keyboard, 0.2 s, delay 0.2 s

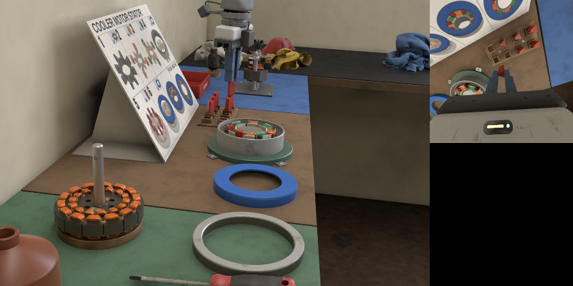R 52 260 1180, -1 100 0, 47 0 88, 14. Camera 382, 2 34 94, 100 -5 0

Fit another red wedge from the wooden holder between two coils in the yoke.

> d8 r1 s33 e21 x6
